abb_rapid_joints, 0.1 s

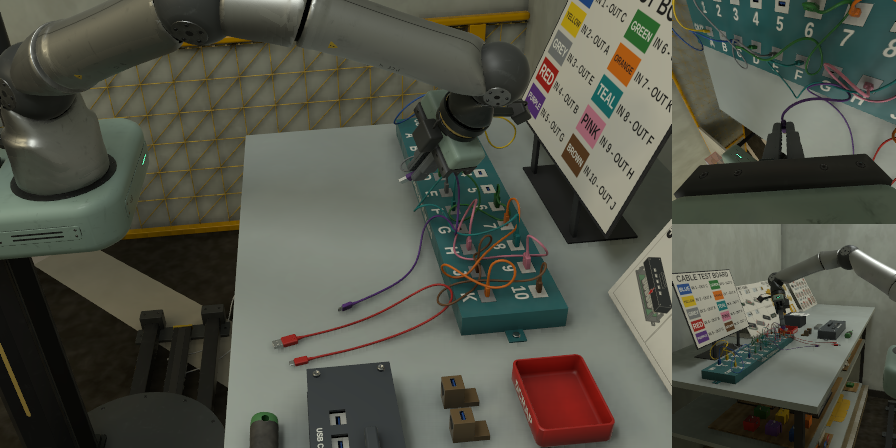R joints 39 61 40 62 -10 92 -26, 594 -132 135, -34 47 -81, 23 -80 -56, 6. Torso joints 565. Camera 432 -1041 656, 3 83 -55, 100 -7 -5
MoveAbsJ [39.4,61.3,39.7,61.8,-9.7,91.6,-26.4], vmax, fine, tool0;
g_MoveTo 6.2;
Set_torso [565.3];

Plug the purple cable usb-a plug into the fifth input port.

MoveAbsJ [40.6,62.6,45.3,62.3,-11.2,85.8,-42.1], vmax, fine, tool0;
g_MoveTo 4.5;
